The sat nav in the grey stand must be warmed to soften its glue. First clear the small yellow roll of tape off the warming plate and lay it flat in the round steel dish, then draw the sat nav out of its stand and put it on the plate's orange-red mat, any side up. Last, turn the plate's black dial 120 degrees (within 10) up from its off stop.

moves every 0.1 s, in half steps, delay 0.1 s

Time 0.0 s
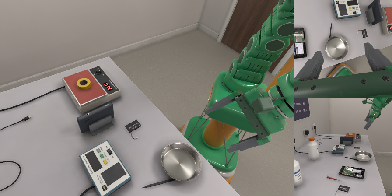C548 R553597315448585508451463579094e614518369

hold
R491502509498502500500
R475504525496504500500
R457506543496506502500
R443506558494510503500
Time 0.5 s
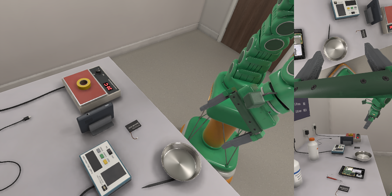C548 R548598320448585507453464581094e611517373

R432506566492512503500
R429508570490512501500
R427510572490512501500
R427510574492512503500
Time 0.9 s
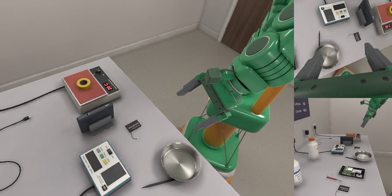C548 R533600335448585506461470587094e602517384

R427508572492512503500
R427508572490512503500
R427508574490512503500
R427508572492512503500
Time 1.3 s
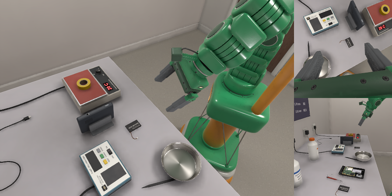C548 R516603350447585504469476592094e592517395

R429508572492512501500
R427508572490512503500
R427508572490512503500
R427506572492512503500
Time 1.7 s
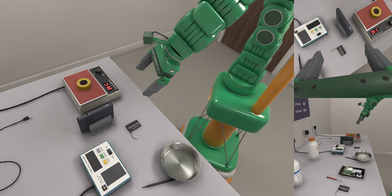C548 R501605366446584503478483596094e582519406

R427506572492512503500
R427508572492512503500
R427510572492512503500e451520553
R427512572490512503500
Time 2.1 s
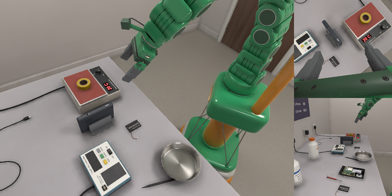C548 R485607382446584502487489599094e572522417

R425510572490512503500
R425510572492512503500
R428508568492512503500
R434506563492510503500
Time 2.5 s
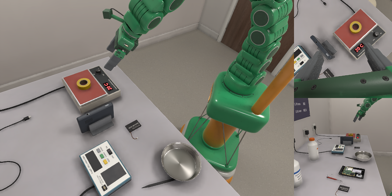C548 R471609395445583501495495600094e563526426

R448506550494508503500
R464506536496508504500
R478502519
R491500509
